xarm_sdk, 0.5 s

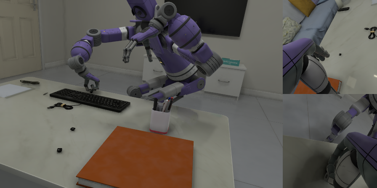R 511 -43 455, 0 0 -100, -97 -22 0, 0, tips 18 41 106, 19 55 107, 6 43 74, -10 40 65. L 420 402 744, 0 0 -100, -100 0 0, 96, tips 15 12 123, 21 -106 124, 4 -106 125, -13 -107 122. Camera 801 1211 890, -43 -85 -32, -90 43 8
right.set_servo_cartesian([510.8, -43.4, 454.7, -179.9, 0.2, -77.0])
right.set_gripper_position(0)
right.move_thumb(17.6, 40.9, 105.9)
right.move_index(19.0, 54.5, 107.5)
right.move_middle(6.2, 43.1, 73.7)
right.move_ring(-9.9, 40.2, 65.4)
left.set_servo_cartesian([419.8, 402.4, 743.9, 180.0, 0.0, -90.0])
left.set_gripper_position(850)
left.move_thumb(15.0, 12.0, 123.1)
left.move_index(21.1, -105.7, 124.2)
left.move_middle(4.0, -106.2, 125.3)
left.move_ring(-12.5, -106.9, 121.5)

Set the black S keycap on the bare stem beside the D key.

right.set_servo_cartesian([510.8, -43.4, 459.7, -179.9, 0.2, -77.0])
right.set_gripper_position(56)
right.move_thumb(17.6, 30.3, 107.4)
right.move_index(17.5, 64.5, 107.9)
right.move_middle(6.3, 43.1, 72.4)
right.move_ring(-9.9, 40.3, 65.8)
